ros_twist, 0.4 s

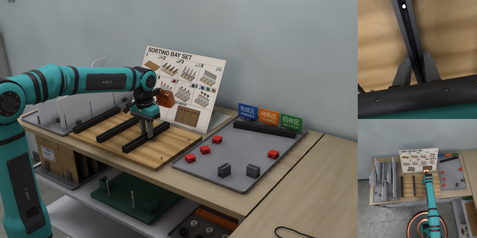R 568 -125 44, 0 0 -100, 20 98 0, 23. Base. Camera -685 -935 827, 79 42 -44, 45 -89 -5

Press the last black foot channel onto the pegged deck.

twist: {linear: {x: 0.000, y: 0.000, z: 0.004}, angular: {x: -0.01, y: -0.01, z: 0.00}}
gripper: {position: 0.037}
cmd_vel: {linear: {x: 0.000, y: 0.000}, angular: {z: 0.000}}
